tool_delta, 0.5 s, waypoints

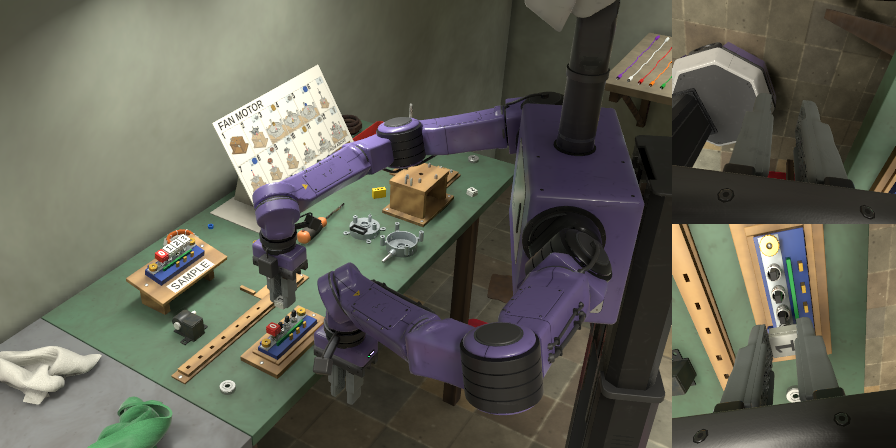R -114 977 1218, 1 100 1, 83 0 -56, 22. L 6 976 964, 0 100 0, -82 0 57, 22. Base. Camera 1916, -1 55 83, 100 1 0

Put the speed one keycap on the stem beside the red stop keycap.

R495498523500499501478 L499500500 B500500500
